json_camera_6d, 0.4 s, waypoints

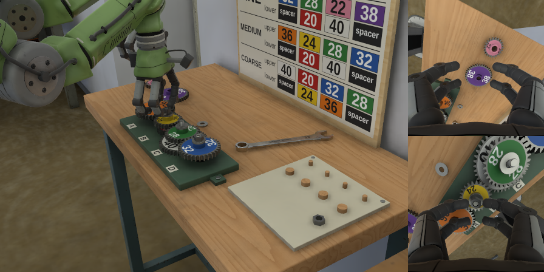R -98 -54 978, 7 88 46, -34 46 -82, 21, tips 19 -18 131, 18 19 131, -18 19 131, -18 -18 130. L -161 -214 1194, 7 88 47, 64 -40 65, 55, tips 18 35 135, 18 -36 135, -18 -35 135, -18 35 135. Base. Camera 466, -7 -88 -47
{"right": {"position": [-0.098, -0.054, 0.978], "rotation": [0.937, 0.102, -0.335, -0.343, 0.459, -0.820], "gripper": 0.021, "thumb": [0.019, -0.018, 0.131], "index": [0.018, 0.019, 0.131], "middle": [-0.018, 0.019, 0.131], "ring": [-0.018, -0.018, 0.130]}, "left": {"position": [-0.161, -0.214, 1.194], "rotation": [-0.762, -0.258, 0.594, 0.644, -0.398, 0.653], "gripper": 0.055, "thumb": [0.018, 0.035, 0.135], "index": [0.018, -0.036, 0.135], "middle": [-0.018, -0.035, 0.135], "ring": [-0.018, 0.035, 0.135]}, "base": [0.000, 0.000, 0.000]}

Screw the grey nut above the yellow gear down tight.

{"right": {"position": [-0.096, -0.046, 0.964], "rotation": [0.821, -0.318, 0.474, 0.566, 0.350, -0.746], "gripper": 0.021, "thumb": [0.019, -0.019, 0.130], "index": [0.018, 0.019, 0.131], "middle": [-0.018, 0.019, 0.131], "ring": [-0.018, -0.018, 0.130]}, "left": {"position": [-0.160, -0.214, 1.195], "rotation": [-0.762, -0.257, 0.595, 0.644, -0.399, 0.653], "gripper": 0.055, "thumb": [0.018, 0.035, 0.135], "index": [0.018, -0.036, 0.136], "middle": [-0.018, -0.035, 0.135], "ring": [-0.018, 0.035, 0.135]}, "base": [0.000, 0.000, 0.000]}
